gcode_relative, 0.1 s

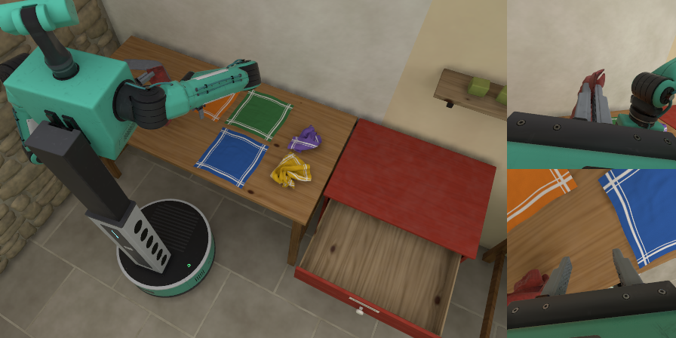R 473 -141 979, -1 0 -100, -50 -87 1, 60. L 461 47 1195, 84 -52 16, -53 -85 0, 4. Base. Camera -537 -849 2385, 48 20 -85, 34 -94 -4

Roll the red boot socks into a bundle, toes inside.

T2 G91 G1 X0.0 Y0.0 Z0.0 A0.0 B0.0 C0.0 S0.0
